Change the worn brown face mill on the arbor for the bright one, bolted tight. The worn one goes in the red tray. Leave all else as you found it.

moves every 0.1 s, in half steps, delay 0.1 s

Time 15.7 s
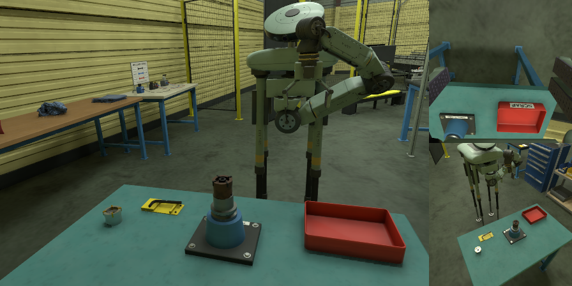C518 R577549481500600500597500475120e651532509

hold
R500494500
R500480500e500482500
R500468500e500466500
R500464500e502460501
R500474500e502472501
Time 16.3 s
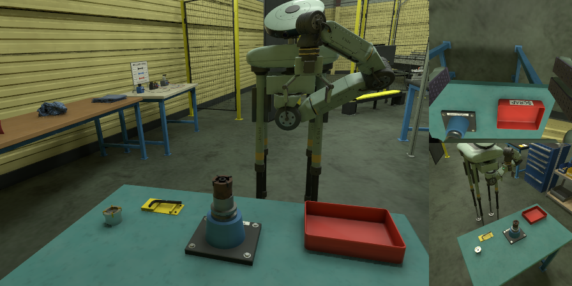C518 R577543481500600500597500475120e651526509

hold
hold
hold
hold
hold
B505497500
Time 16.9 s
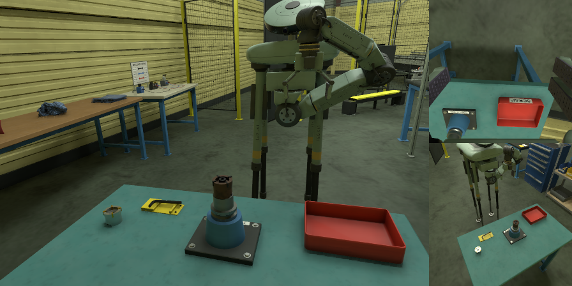C518 R577542480500600500597500475120e651524509

B515491500
B529483500
B541477500
B549472500
B552470500
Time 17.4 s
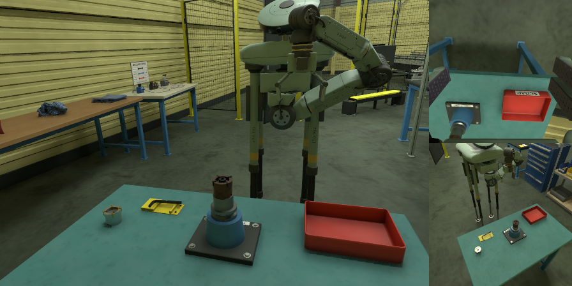C518 R565541467500600500597500475120e638525496

B548472500
B542476500
B531483500
B517491500
hold
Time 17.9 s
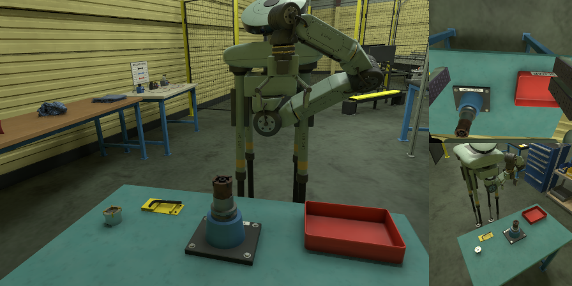C518 R549542451500600500597500475120e623524480

hold
hold
hold
hold
hold
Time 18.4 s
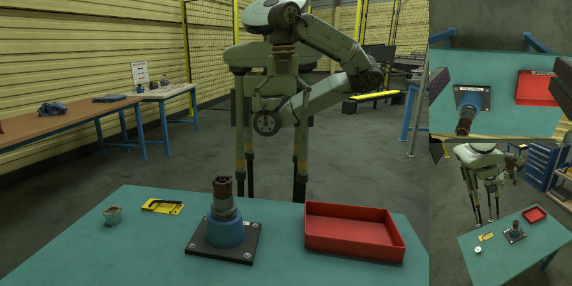C518 R550542452500600500597500475120e623524480

R473506498496486500460e490500481
R444514495492472503460e478492470
R417522492489460506460e464484460
R402526491486450507460e455478456
R393528492486446509460e445470454
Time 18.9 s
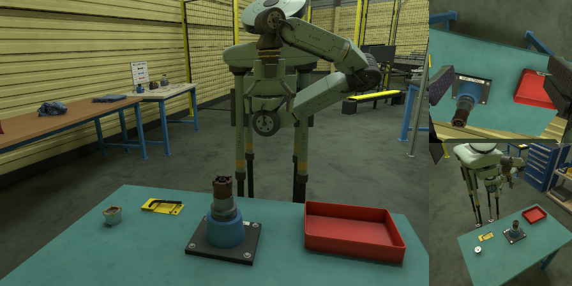C518 R534546450498600492600502502101e616521472

R390530490484446513460e439476448
R392528491485446516460e432488438
R392528491486446518460e422496432
R390528490486446518460e412502428
R390530490485446520460e405506430
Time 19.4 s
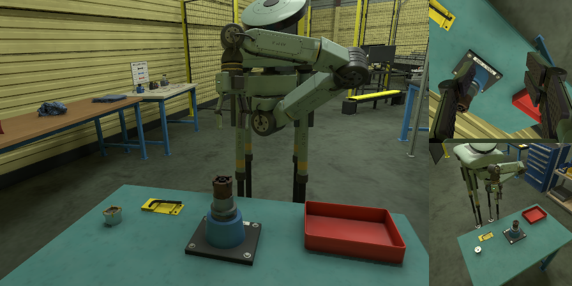C518 R506553447494597478586516548056e596517456

R392534491487448521461e403516431
R394540490488450523500e399526434
R399548489488452523500e396538437
R403554489491454522500e398546444
R409564489491458522500e408542456
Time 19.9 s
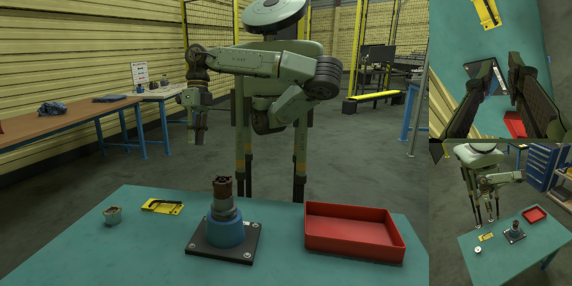C518 R479564444490593464552535578017e569524439

R418574489492464520500e416550462
R433586490493470519500e433552469
R448592490494478515500
R469584492496488509500
R483568493498494506500
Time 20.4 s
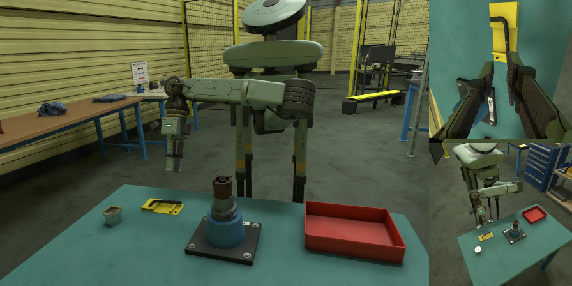C518 R463586442488589457527545585017e553534432

R495540496
hold
hold
hold
R491520494502492501500
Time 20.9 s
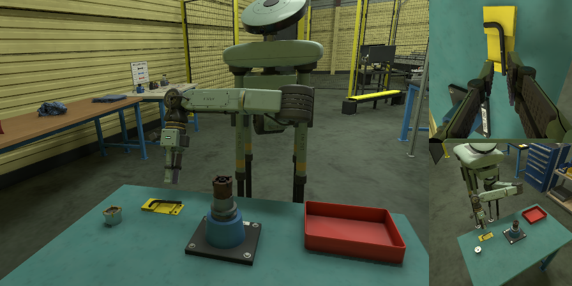C518 R462591441487589456526546585017e553536432

R485542490502484501500
R485552483500486500500
R491550479500494500500
R496542479
R496532483
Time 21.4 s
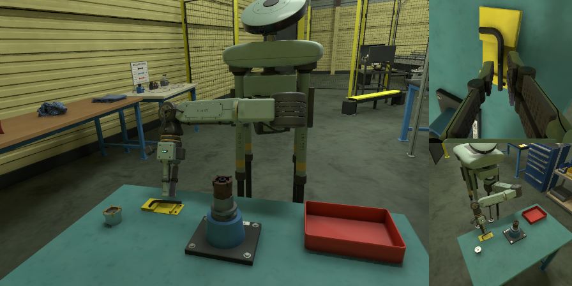C518 R459603437491589456518545588017e549541430

R497516490
hold
R502500501
hold
R500500500500500500483
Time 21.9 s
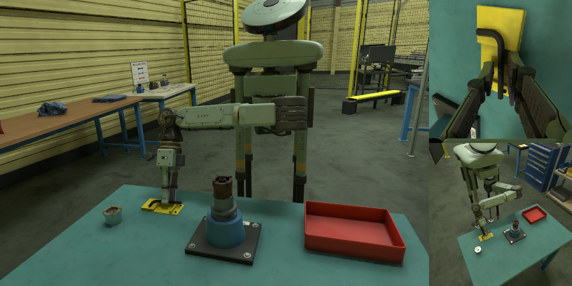C518 R459605436491589456518545587017e549542430

hold
hold
hold
hold
hold
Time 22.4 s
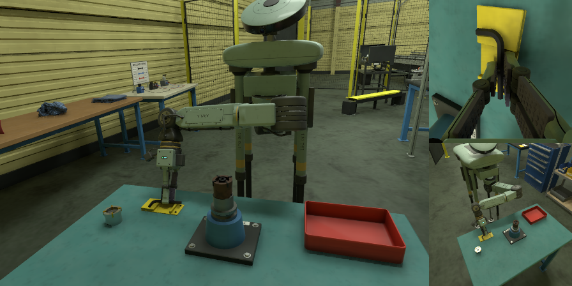C518 R459605436491589456518545587007e549542430

R500498500
R500480500
R500458500
R503430497500494504500
R507412492501488509500e518472509
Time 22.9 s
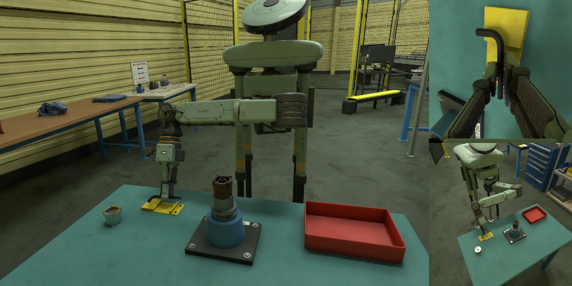C518 R459597436490589456517545588007e550539431

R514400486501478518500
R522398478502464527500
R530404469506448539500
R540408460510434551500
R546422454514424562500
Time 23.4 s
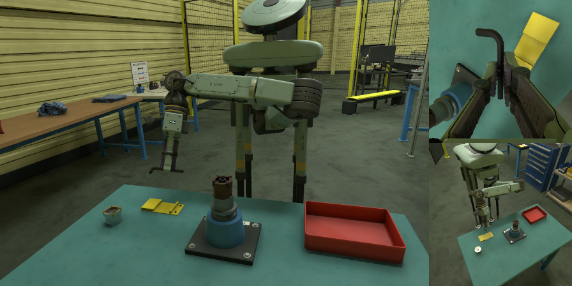C518 R466571429481587454470539587007e564533434

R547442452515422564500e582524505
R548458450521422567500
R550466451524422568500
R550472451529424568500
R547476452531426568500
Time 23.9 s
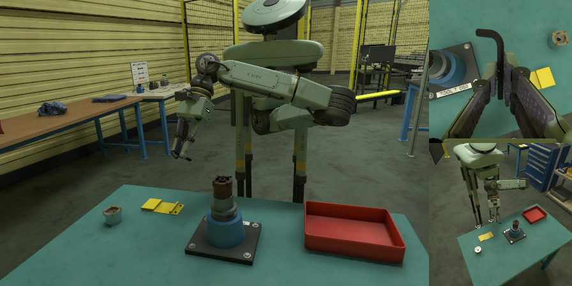C518 R479559417464579451411486544007e585542436

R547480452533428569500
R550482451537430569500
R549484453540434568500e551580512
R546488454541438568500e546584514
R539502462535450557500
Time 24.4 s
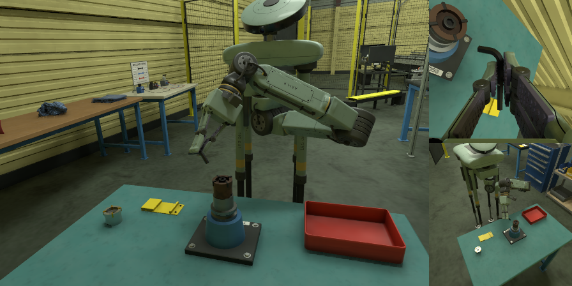C518 R492555404448568448433430476007e600561440

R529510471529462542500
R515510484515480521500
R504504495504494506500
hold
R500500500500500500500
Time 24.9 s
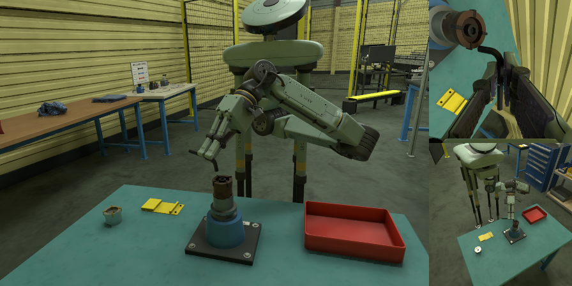C518 R496556401444564447453423456007e604569442

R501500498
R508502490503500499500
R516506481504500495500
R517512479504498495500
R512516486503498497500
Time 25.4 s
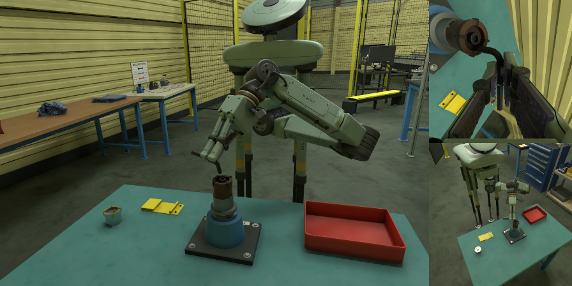C518 R498558397446566449452425454007e604569442

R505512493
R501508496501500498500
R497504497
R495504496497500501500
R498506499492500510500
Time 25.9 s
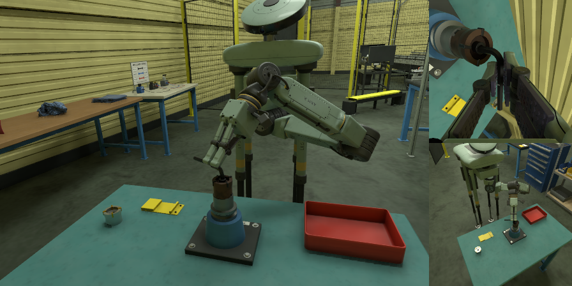C518 R499560396447567448451426454007e604570442

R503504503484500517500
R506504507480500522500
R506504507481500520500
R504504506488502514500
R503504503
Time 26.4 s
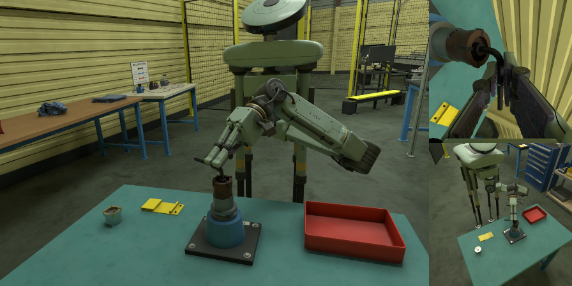C518 R500561397437549439464413467007e610584448

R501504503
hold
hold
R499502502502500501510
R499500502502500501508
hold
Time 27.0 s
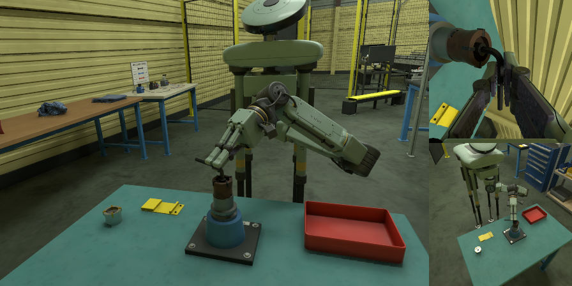C518 R500561397437549440465413467009e610585448

hold
R504500501
R514490512
R525482523503500497500
R523486522513500484500
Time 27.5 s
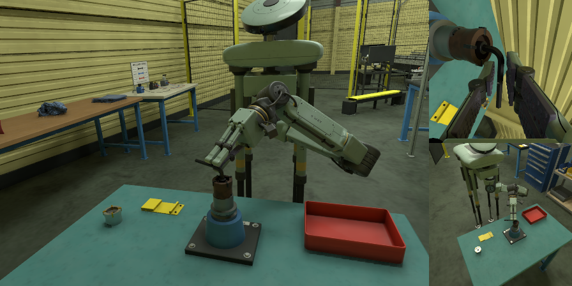C518 R502560399437549440465413466015e612584450

R517498517527500470500
R508506512538500459500
R504510510542500454500
R501510509543500453500
R501512509545502451500e433388473
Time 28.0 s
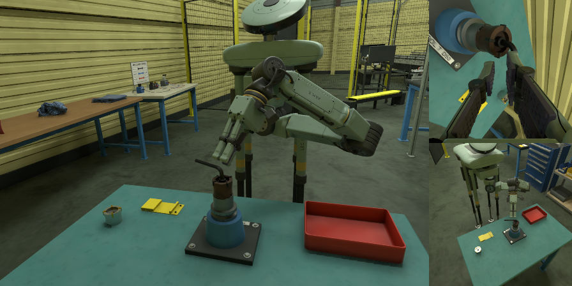C518 R505560403457580459442440445015e604559442

R501512509546502450500e432374488
R503510508544500451500e429384495
R503504508536500458500e425422489
R502504505531500467500
R503504503518500481500
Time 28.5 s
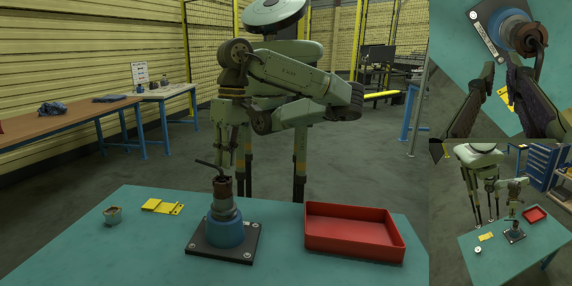C518 R505563405494600495427492432015e585536438

hold
hold
hold
R472502500499502497485
R443502497499506497500
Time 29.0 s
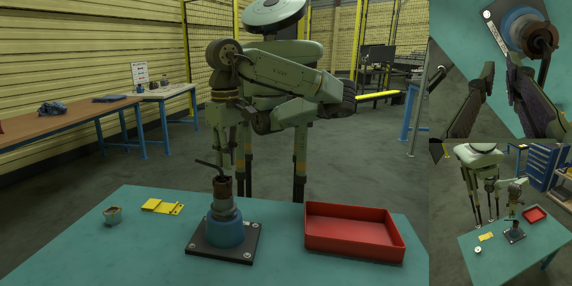C518 R506563406499600500427500432015e582535437

R422502475500508500500
R420502446500510500500
R440500418499510502500
R471502400497510501500
R521500399497510501500
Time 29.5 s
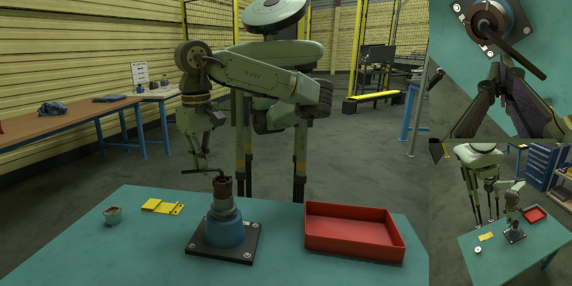C518 R489563393501600501422501438000e561534433

R558500414497512501500
R589500445497510501500
R603500481498510499500
R599498527498510499500
R580498563500510500500
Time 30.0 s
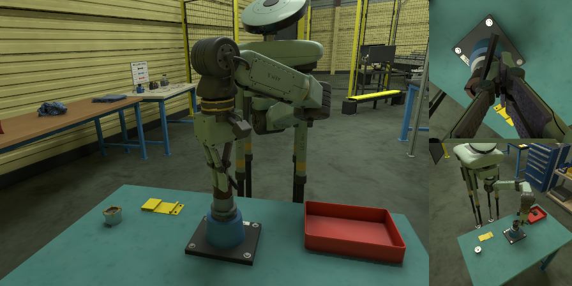C518 R507563379500600500416500446000e574535435

R548498590500510500500e594480540
R508498603500510500500
R463500597503510499500
R428500577503512499500
R404500539503512499500
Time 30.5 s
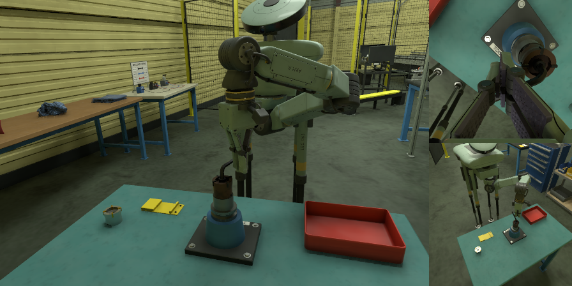C518 R510563402500600499411500454000e585531441

R396500501502510501500
R409500457502510501500
R431500425502510501500
R468500403500510500500
R507500397499510502500
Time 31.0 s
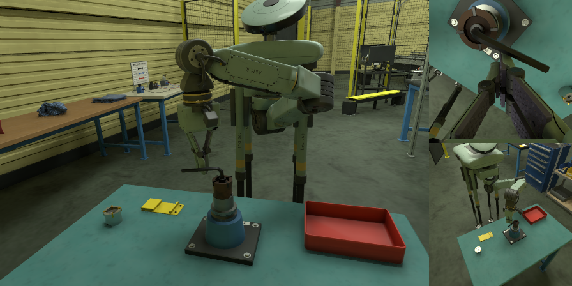C518 R489563394501600501407501463000e561531434

R552502413497510501500
R584500437497510501500
R603500475497510501500
R602498513497510501500
R585498556498510499500e609506524
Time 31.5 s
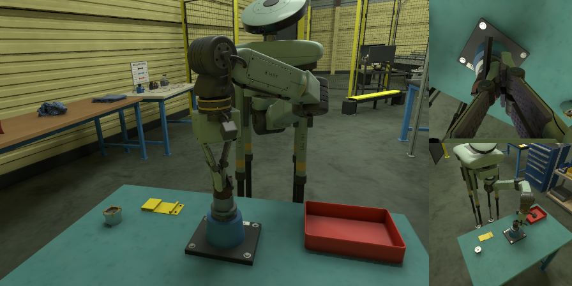C518 R506563379500600500404500471000e573532436

R558498586500510500500
R515500601503510499500
R475500600503510499500
R434500579503510499500
R408500551503510499500
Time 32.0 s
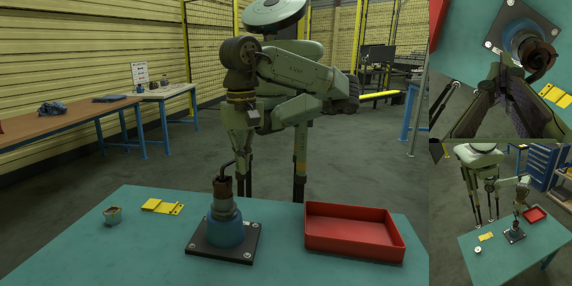C518 R512563401500600499402500480000e586532440

R397500508503510499500
R401500469502510501500
R426500432502510501500
R456500407499512502500
R503500400497510501500
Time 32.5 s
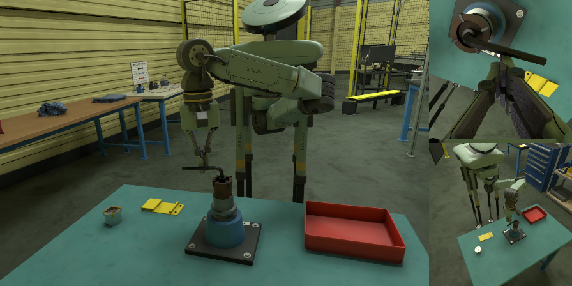C518 R489562395501600501401501489000e562531434

R541500402497510501500
R577500432497510501500
R599500462497510501500
R602498509497510501500
R594498546500510500500
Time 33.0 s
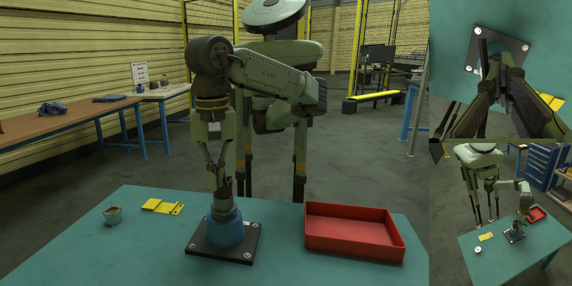C518 R505562379500600500400500499000e572533435

R561500578501510498500e595506527
R527500599501510498500
R481500600502512501500
R443498587502510501500
R413500556503510499500
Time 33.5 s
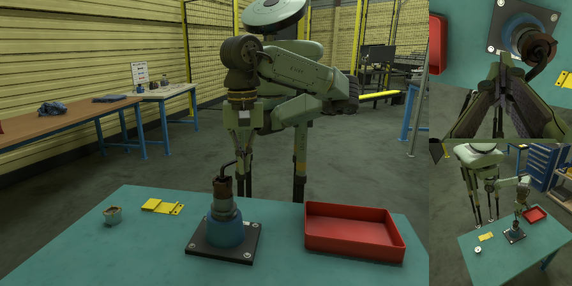C518 R512562400500600499400500509000e586533440

R397500519503510499500
R399500477503510499500
R414500440502510501500
R453500412500510500500
R490500397499510502500
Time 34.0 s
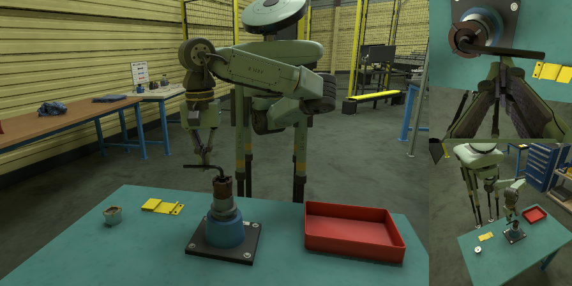C518 R489562396501600501402501518000e563531434

R534500404497510501500
R568500422497510501500
R597500457497510501500
R605500495497510501500
R594500540498512499500
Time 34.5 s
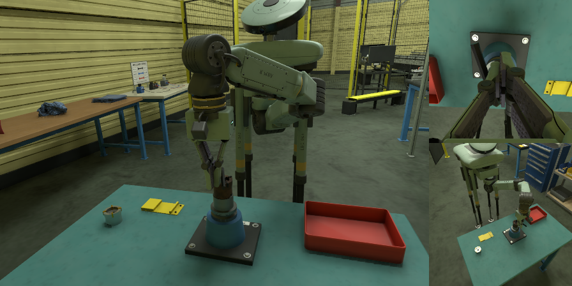C518 R504562379500600500404500527000e570533435

R572498574500512500500e602506526
R532498597500510500500
R494500601503510499500
R449500589503510499500
R417500566503510499500
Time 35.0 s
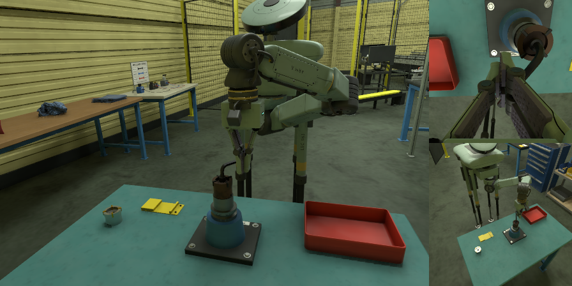C518 R513562399500600499407501536000e586533440

R399500526503510499500
R398500487503510499500
R412500445502510501500
R443500417499510502500
R485500399499510502500
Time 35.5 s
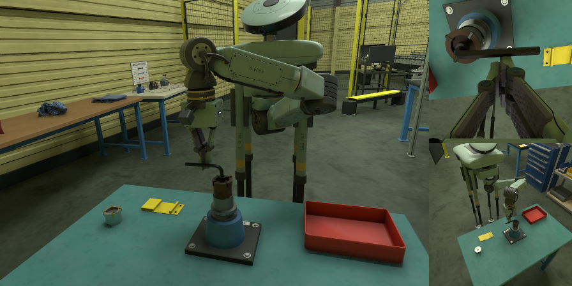C518 R490562398501600500410501544000e564532434

R521500399499510502500
R563500420497510501500
R590500448497510501500
R607500487497510501500
R601500528498510499500
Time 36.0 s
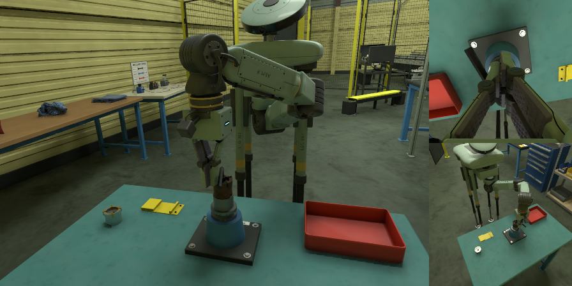C518 R502562378500600500415500553000e568533434

R575498567498510499500
R548498590501510498500e588506527
R514500590503510499500
R491500570503506499500
R486500540
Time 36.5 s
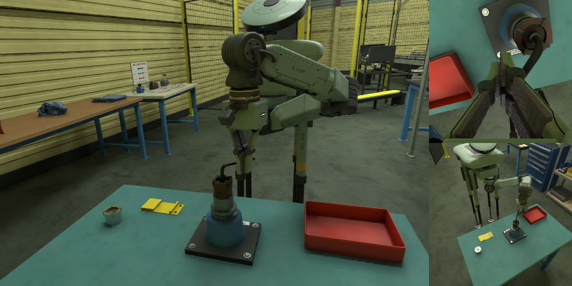C518 R515562396500600499420501560000e588534440

R493498517
hold
hold
R504498478500502500519
R510496459501502503500
